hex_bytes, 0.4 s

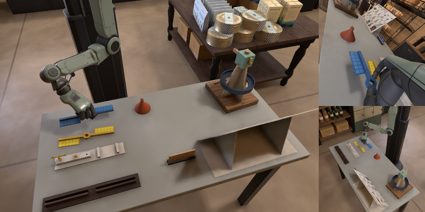R -359 831 688, -1 100 -3, 87 -1 -49, 15, tips 22 33 128, 24 79 131, 8 54 76, -14 52 67. Camera 876, 0 74 68, 100 0 0

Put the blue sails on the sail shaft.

9EBB925E17E172A60DFF3800800800800800800800800800800800800
